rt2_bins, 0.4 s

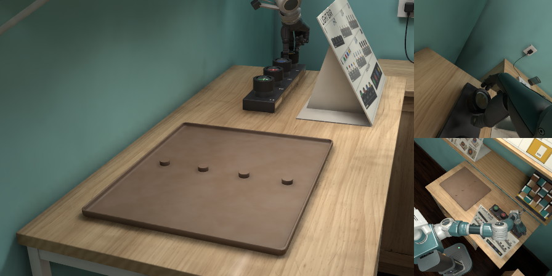R -131 -713 79, 0 0 -100, -97 -24 0, 72, tips 15 3 125, 24 90 126, 6 90 125, -10 40 66, -21 39 60. Base. Camera 1321 112 494, -71 -58 -39, -62 78 -3

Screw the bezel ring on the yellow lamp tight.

0 129 128 128 127 128 203 64 128 128 128 128 128 128 128 128 128 128 128 128 128 128 128 128 128 128
